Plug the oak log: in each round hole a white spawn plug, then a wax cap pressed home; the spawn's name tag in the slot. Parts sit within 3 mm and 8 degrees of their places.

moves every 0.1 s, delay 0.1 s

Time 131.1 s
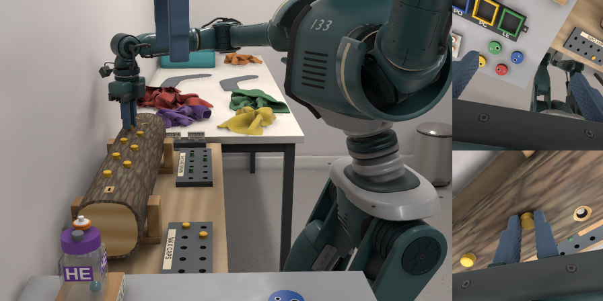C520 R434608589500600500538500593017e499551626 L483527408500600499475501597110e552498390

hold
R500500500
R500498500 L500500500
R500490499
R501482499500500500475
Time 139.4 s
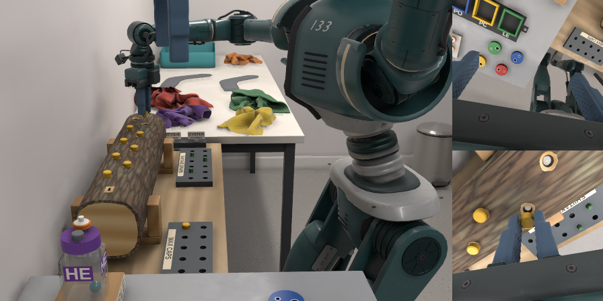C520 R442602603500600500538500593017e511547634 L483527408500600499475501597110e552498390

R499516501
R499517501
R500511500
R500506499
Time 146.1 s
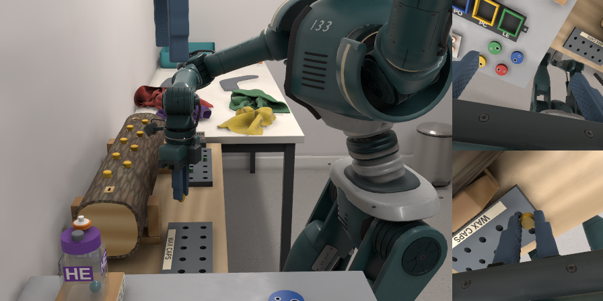C520 R473624519499600500537501593017e479568594 L483527408500600499475501597110e552498390

R482471546
R481474548
R480476549
R479479549
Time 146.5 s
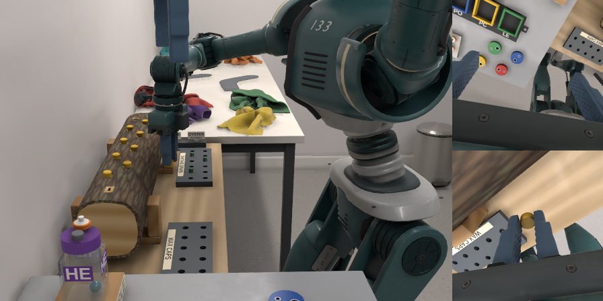C520 R465612538500600500537500593017e486558611 L483527408500600500475501597110e552498390

R480481550
R479483551
R479486552
R479489552
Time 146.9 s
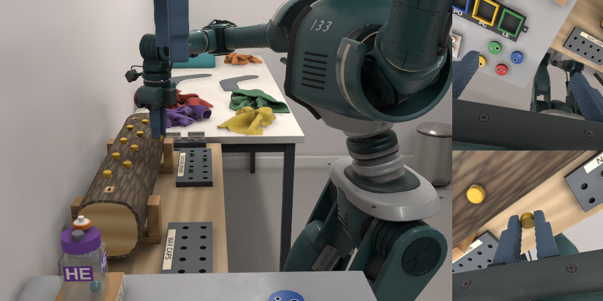C520 R457603559500600500537501593017e496552624 L483527408500600500475501597110e552498390

R478490552
R478492552
R478495553
R478498553
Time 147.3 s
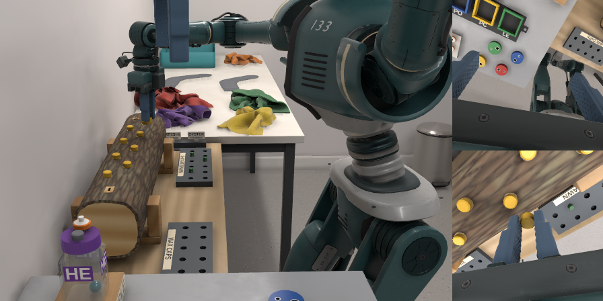C520 R447599581500600499537501593017e504548631 L483527408500600500475501597110e552498390

R479500554
R479503553
R479506551
R483508539
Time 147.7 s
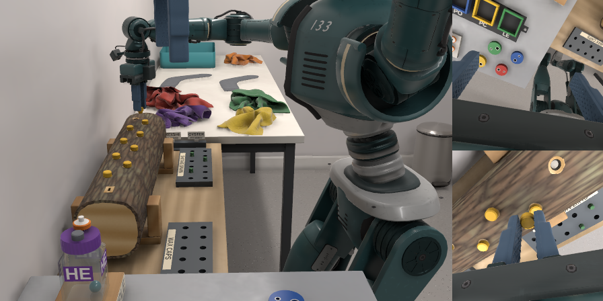C520 R438599604500600499537501593017e508547633 L483527408500600499475501597110e552498390

R489508525
R495505511
hold
R500500500
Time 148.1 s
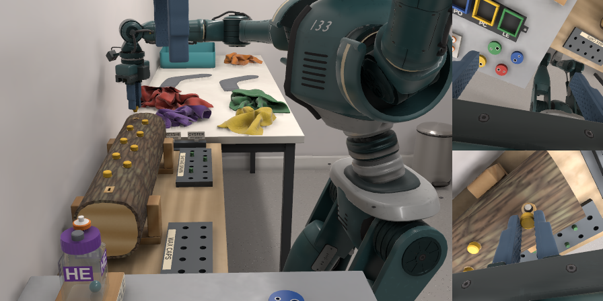C520 R433602616500600500537500593017e507548632 L483527408500600499475501597110e552498390

hold
R500501500
R500509500
R499516500
R499516499
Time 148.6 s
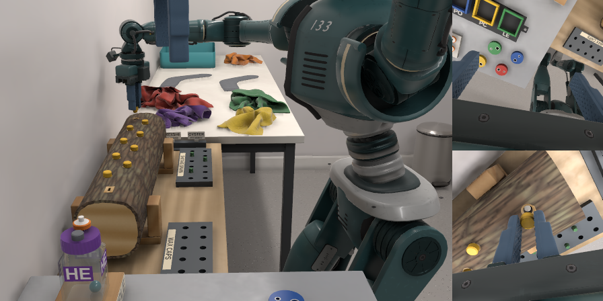C520 R433603616500600500537500593017e507548632 L483527408500600499475501597110e552498390

R500511500
R500506500
R500503500500500500510
R500502500500500500508
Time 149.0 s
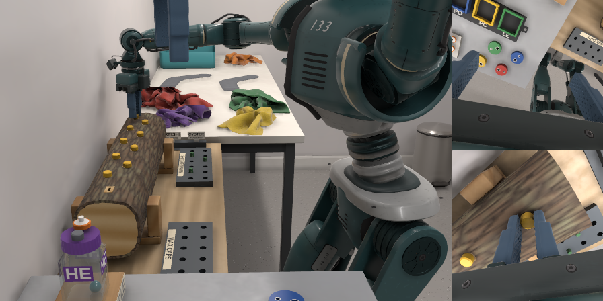C520 R433608616500600500537500593017e507549632 L483527408500600499475501597110e552498390

hold
R500500500
R500498500
R500490500
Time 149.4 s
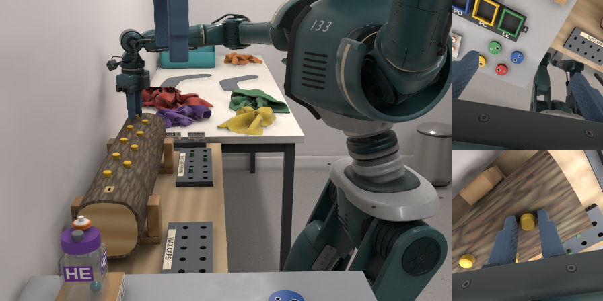C520 R433608616500600500537500593025e507549632 L483527408500600499475501597110e552498390

R500483499500500500475e500492501
R501487499
R500496500
R500504501
